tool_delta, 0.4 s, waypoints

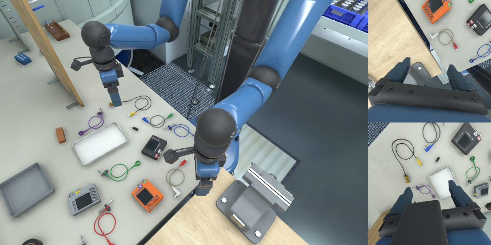R -229 525 516, 0 100 0, 35 0 -94, 94. L 73 524 211, -2 100 -2, -2 2 100, 94. Base. Camera 715, 4 80 60, 100 -5 0

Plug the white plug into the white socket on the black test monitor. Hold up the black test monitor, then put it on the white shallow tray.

R501500500500500500500 L499500500500500500500 B540456535
